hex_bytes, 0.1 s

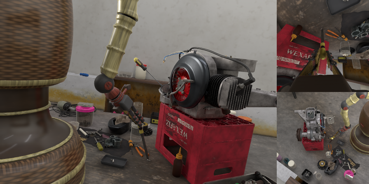R 29 324 954, 57 69 45, -74 20 64, 21. Camera 538, 2 18 98, 100 -10 0

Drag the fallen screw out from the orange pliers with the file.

80D8127E982081B81DFF3
